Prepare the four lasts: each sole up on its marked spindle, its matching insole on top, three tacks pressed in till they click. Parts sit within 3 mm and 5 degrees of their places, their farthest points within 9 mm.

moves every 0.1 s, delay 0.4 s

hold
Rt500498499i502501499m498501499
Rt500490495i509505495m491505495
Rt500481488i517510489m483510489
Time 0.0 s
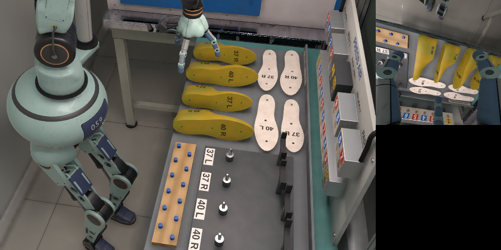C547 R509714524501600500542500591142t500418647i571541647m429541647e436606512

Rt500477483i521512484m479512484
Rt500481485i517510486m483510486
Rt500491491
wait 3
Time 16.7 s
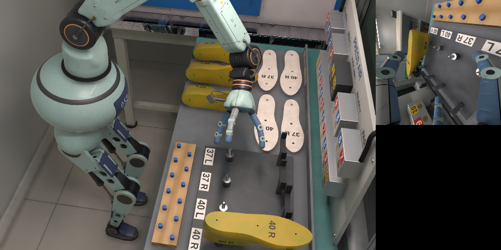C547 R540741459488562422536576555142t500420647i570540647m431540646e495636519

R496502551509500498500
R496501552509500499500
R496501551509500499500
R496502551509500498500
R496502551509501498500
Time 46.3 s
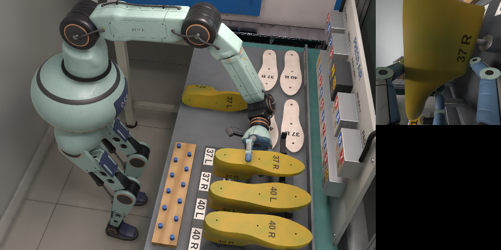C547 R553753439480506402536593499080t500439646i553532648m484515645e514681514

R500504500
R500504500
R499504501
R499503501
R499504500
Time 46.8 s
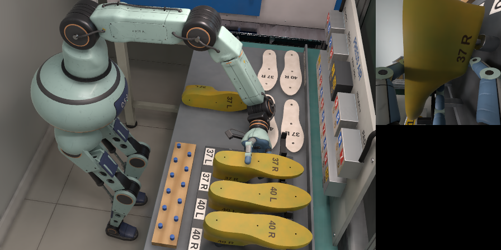C547 R553756439480506402536593499080t500439646i553532648m484515645e515683514

R499504500
R500503500
hold
hold
hold
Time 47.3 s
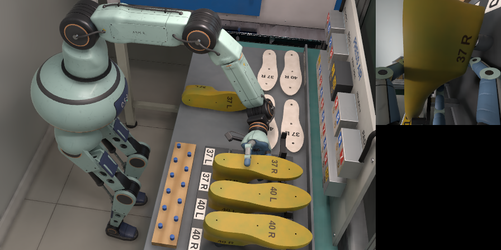C547 R553759439480506402536593499080t500439646i552532648m483514645e515686514

R501502500500500500500t500517500i492491500m506490496
R502502500t500501500i500501500m501500500
Rt500498500i502502500m498501500
R502501501t500497500i504502500m496502500
R502499509503500500500t500494500i510505500m483508501
R502496519505500499500t500489500i517509498m466518501
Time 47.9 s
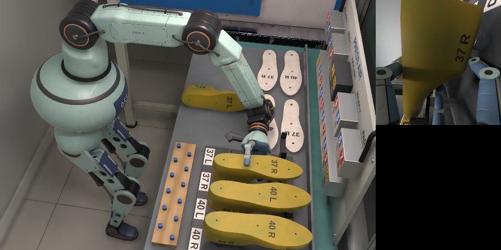C547 R553760439480507402536593499081t500436646i552530648m483512645e515687514

R502490526508500499500i512506499m462520502
R501484527510500499500t500498501i504502499m472515500
R499473528513501498500t500506501i497498499m486507499
R497465528515501497500t500503501i499499500m491504499
R495462531516500497500t500493500i504502499m489506499
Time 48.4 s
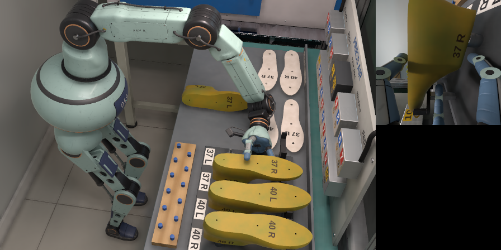C547 R554759444480512403537593504116t500425646i565538648m460524647e515684516

R492466535517500498500t500494500
R489477541518500498500t500496500i502501500m495503500
R485490545519499497500
R483498548519499497500
R482502548518499497500
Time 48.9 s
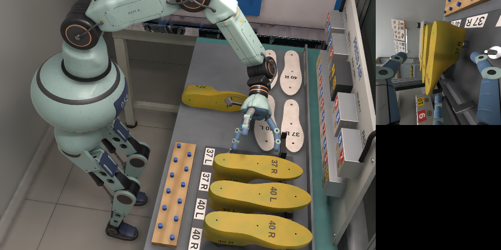C547 R553744461482538409541587528140t500422647i568539647m433539647e510658524

R482503548518498498500
R483503548519498498500
R483503548519499497500
R482503549519499497500
R482504548518498498500
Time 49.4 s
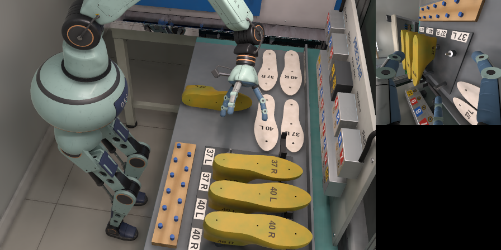C547 R545741487488566426544570556142t500420647i569540647m431540647e497636533

R482504548519498498500
R482504548519498498500
R484505547518498498500
R489509546517499498500
R495512544516499498500
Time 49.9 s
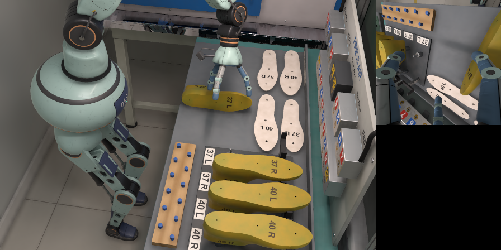C547 R535744514495588452543545578142t500420647i569540647m431540647e484623538

R500512534512499499500
R502511523508499499500
R502507512
hold
hold
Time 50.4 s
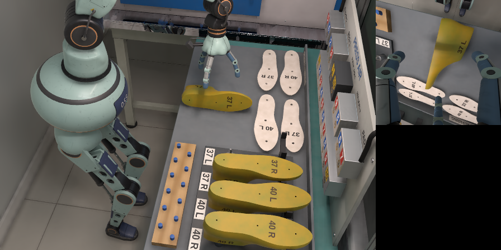C547 R529748540500598480542518589142t500420647i569540647m431540647e477618541

hold
hold
R500509498
R500520497501500500500
R500530495
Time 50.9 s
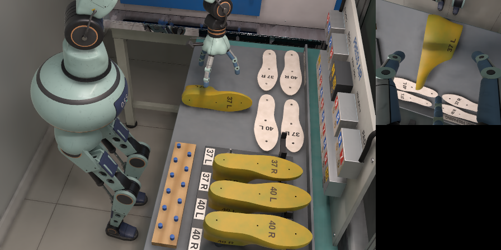C547 R530750544501599485542513590142t500420647i569540647m431540647e479619542

R501535494
R500534495500501500500
R500529496t500505500i496498500m504498500
R500523497
R500516498t500505500i496498500m504498500
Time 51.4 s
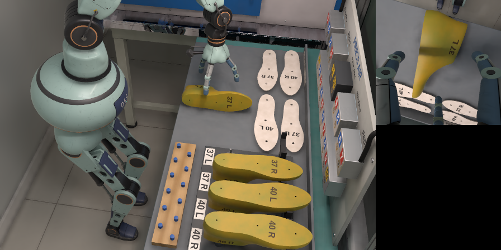C547 R530760542501599486542512590142t500420647i569540647m431540647e484623542

R500508499t500503500i497498500m503498500
Ri497498500m503498500
Rt500502500i497498500m503498500
Rt500503500i497498500m503498500
Rt500503500i497498500m503498500
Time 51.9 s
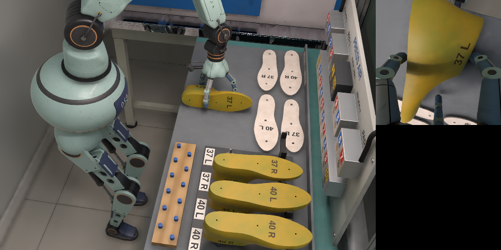C547 R530773541501599486542512590133t500426647i564537647m435538647e494633543

Rt500503500i497498500m503498500
Rt500503500i497498500m503498500
Rt500503500i497498500m503498500
Rt500503500i501501500m503498500
Rt500497500m503498500
R500500499m503498500
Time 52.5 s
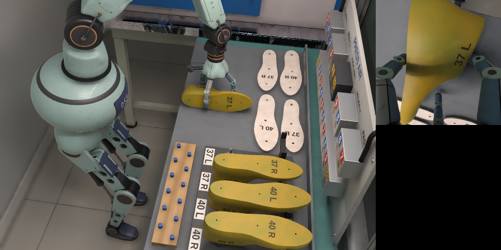C547 R530773541501599486542512590121t500431647i559534647m441534647e494633542

Rm503498500
Ri501500500m503498500
Rm503498500
Rm504498500
Rm504498500
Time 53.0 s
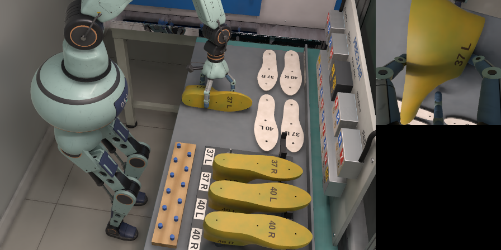C547 R530773540501599486542512590118t500430647i559535647m445531647e494633542

Rm504498500
Rm504498500
Rm504498500
Rm504498500
Rm504498500
Rm504498500
Rm504498500
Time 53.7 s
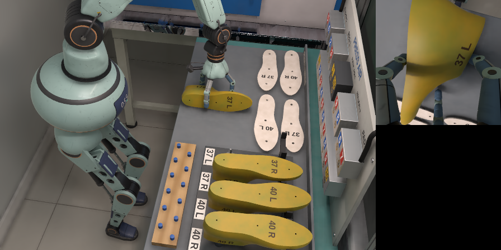C547 R530773540501599486542512590114t500430647i560535647m452528647e494633542

Rm504498500
Rm504497500
Rm504497500
Rm504497500
Rm505498500
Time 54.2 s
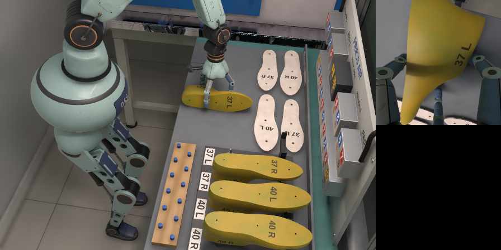C547 R530773540501599486542512590110t500430647i560535647m458525647e494633542

Rm505498500
Rm505497500
Rm505497500
Rm505497500
Rm505497500
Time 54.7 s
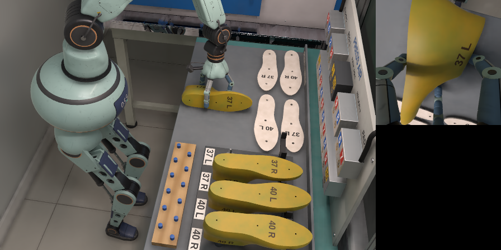C547 R530773540501599486542512590106t500430647i560535647m463521647e494633542

Rm505497500
Rm505497500
Rm505497500
Rm505497500
Rm505497500
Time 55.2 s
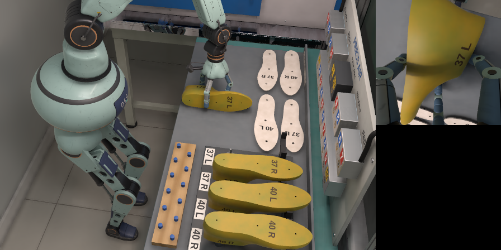C547 R530773540501599486542512590100t500430647i560535647m471517647e494633542

Rt500518500i489494502m510494496
Rt500529499i475486501m521488488
Rt500535496i463479497m530482480
Ri468478497
Ri473477497m524480483
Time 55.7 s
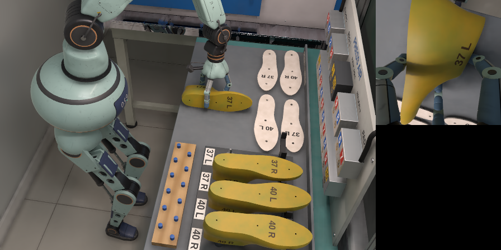C547 R530773541501599486542512590095t500430647i560534647m477514648e494633542

Ri475476497m520478484
R500492501m519478485
R500484502
R500471503
R501458504499500500500i476477497m518478485
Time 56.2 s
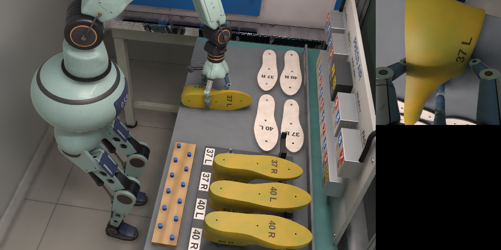C547 R530774541501599486542513590079t500439646i550534648m485515645e494633542

R504454497494500502500
R507456488489500503500m517477486
R510468478485500503500
R512479471482500504500i477477497m516477486
R513486469481501504500
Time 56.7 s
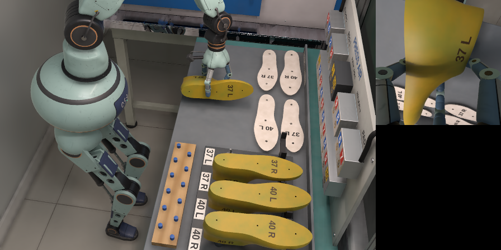C547 R531760541501599485542513590079t500439646i550533648m485515645e487626542

R513487468481501504500
R512488468481500504500i478478498m515477487
R512489468480500504500
R513490467480500503500
R513492467481500503500i479478498m514476487
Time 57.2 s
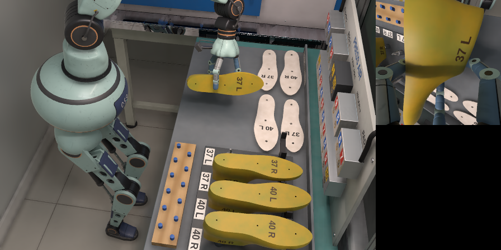C547 R536746527494590457542541581079t500438646i550533648m484514645e484623543

R512494466481501504500
R513496465480501504500
R514499465481500504500i481478498m513475488
R514501463481500504500
R513504462481500503500
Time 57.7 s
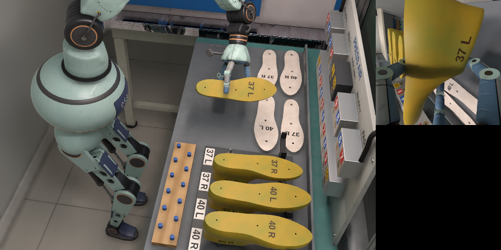C547 R543740508488570429538569562079t500438646i550533648m484514645e492631543

R513507460481500504500
R514509459481500504500
R515510460481500503500i483478498m512474487
R513512462483500503500
R510514467486499503500
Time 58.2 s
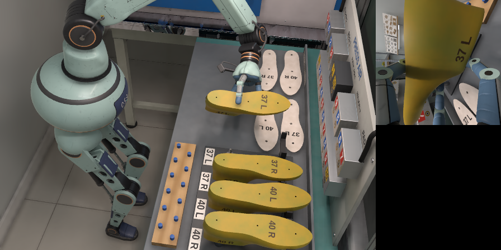C547 R550740487483541410534588533079t500438646i550533648m484514645e504646540

R505516476491499502500
R500517485i483478498m511474488
R499511494
hold
hold
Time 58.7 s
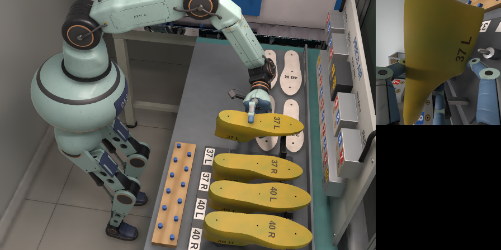C547 R556746467480512403528596506079t500438646i551533648m484514645e514669531

Ri484477498m511475488
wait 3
R500500500499500500500
R500502500499500499500i485477498m511475489
R501504499499500498500
R501504499499499497500
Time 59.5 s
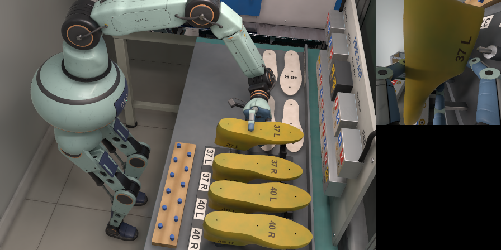C547 R556750465481510402528596504079t500438646i551532648m484514645e516675529

R501504500
R501504500500500499500
R500504500500500499500
R500504500
R500505501
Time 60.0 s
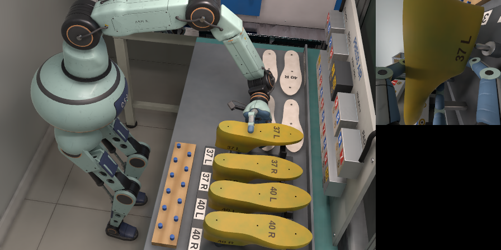C547 R557752464482509402532595503080t500438646i552532648m484514645e516677529

R500505501
R499506500
R498507500m508476490
R500499500500500500500
R499497500
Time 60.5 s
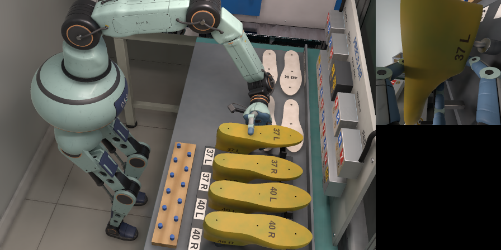C547 R557754464482509402532595503079t500437646i553529648m485513645e517679529

R498498500500500498500
hold
hold
hold
hold
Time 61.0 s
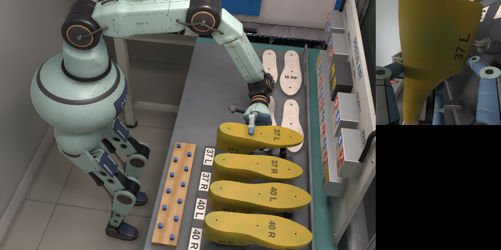C547 R557755464482509402531595503079t500436645i553528648m485511645e517680529

R499500500i482482498
hold
R499501500
hold
R499499500
hold
R499499500
R499498501
R500498501
R502498501
R503497501
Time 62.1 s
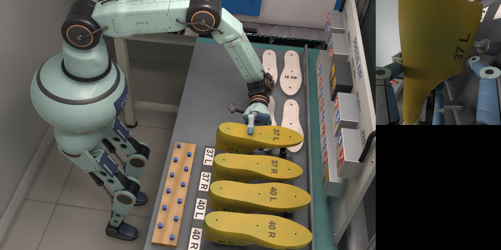C547 R557754464482509402531595503079t500435645i553529648m485511645e517679529

R502498500500500499500
hold
R500501500
hold
R499502500
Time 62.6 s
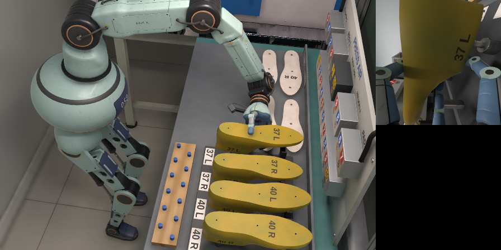C547 R557754464482509402532595503079t500436646i552530647m485512645e517679529

hold
R499501500
R499501501
R500500501
R500500501500500499500
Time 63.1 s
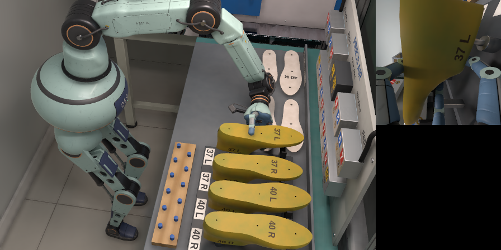C547 R558755464482509402533594503079t500436646i552529647m485512645e517680529

R500500501499500497500
R500500500499500497500
R500501500499499497500
R500501500499499496500
R500501501499499496500
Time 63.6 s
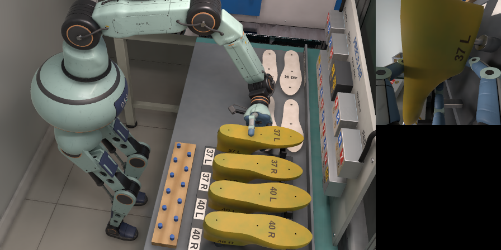C547 R558756464483509402533594503079t500436646i552530647m484512645e517681529

R500501500499500497500i481481498m508476488
R500502500499500498500
hold
R501501500500500499500
R500501500
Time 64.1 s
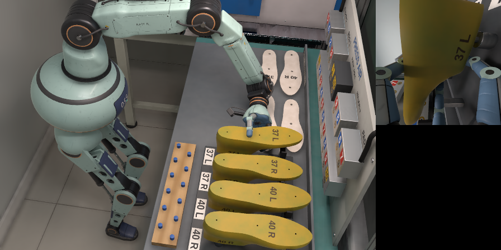C547 R558757464485508402540592501079t500436646i552530647m485512645e517681529

R500501500500500498500
R500501500
R500501500500500499500
R500501500
R500502500
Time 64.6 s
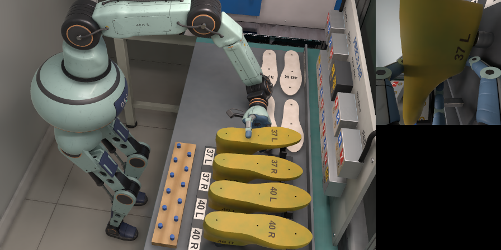C547 R558758464484508402542591501079t500436646i552530647m485512644e517683529

R500503500500501501500m507476490
R500502500500501502500
R499501501501500503500
R499500501501500504500
R500500500501500504500
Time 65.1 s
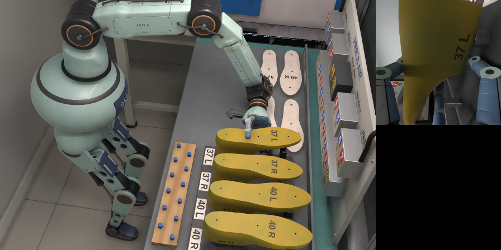C547 R558759464484508402543590501079t500436646i553529647m485512644e517683529

hold
R501499501500500500500
R501500501500501498500
R500500501501501496500
R500501500501501496500
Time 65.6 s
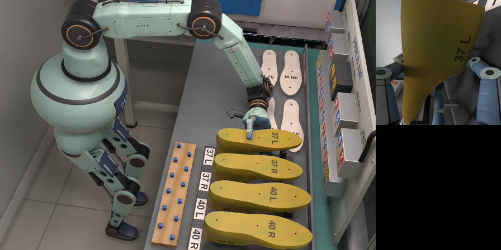C547 R557760464483509402536593502079t500436646i551531647m484512645e517684529

hold
R499502500499500500500
R499502500499499503500
R500501500499499504500
R500500500500500505500
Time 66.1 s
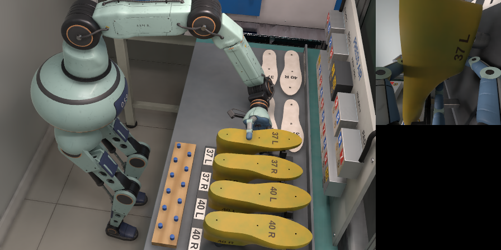C547 R558760464482510402539592502079t500436645i552529647m485511645e517684529

R501500500500500504500
R501500500500500500500
R500499500500500500500t500534498i485479498m511479489
hold
hold
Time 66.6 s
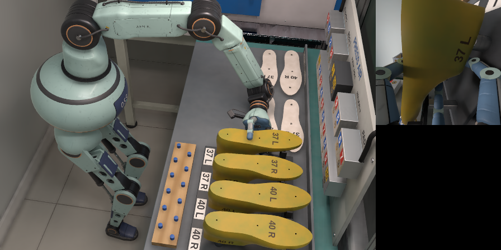C547 R558760464482508402533594502079t500436645i549531647m483511645e517686529

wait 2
R502500500t500521500i490487500m509490494
Rt500503500i498498500m501498499
R502500500t500498500i501501500m498501500
R502500501501500501500t500496500i503501500m496501500
R502499509503500500500t500494500i506503500m488505501
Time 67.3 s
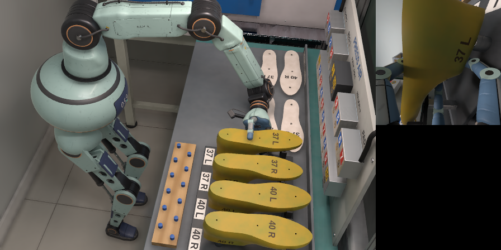C547 R558760464482508402533594501079t500436645i549531647m483511645e517686529

R502497518505500500500t500484499i519509499m468518501
R501491525508500499500t500494501i518508499m461522502
R500484528510500498500t500501501i509503499
R499474528512500498500t500508501i498497500m484509499
R498466528514501498500t500515501i495497500m501499499
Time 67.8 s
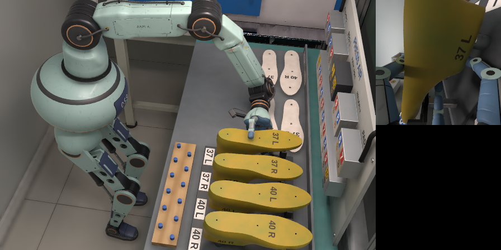C547 R558760465482510402533594503088t500431645i553533647m479513645e518685530

R498463526515502496500i490494500m502499499
R499465523515504493500t500506500i490494500m503498500
R501475518514508487500t500498500i491494500m503498500
R504486514512512482500t500497500i497498500
R505493512512516478500t500499500i496498500
